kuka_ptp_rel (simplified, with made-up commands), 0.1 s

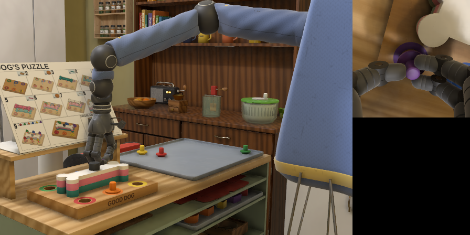R joints 100 7 -115 84 -68 12 63, 811 93 948, 1 0 -100, -24 97 0, 7, tips 0 -17 158, 15 13 160, -15 12 160. Torso joints 767. Base. Camera -244 1116 1338, 58 -80 -15, -81 -59 1

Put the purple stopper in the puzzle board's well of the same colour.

PTP_REL {A1 -0.47, A2 1.29, A3 0.29, A4 1.51, A5 1.49, A6 -1.89, A7 0.43}
GRIP(0.0)
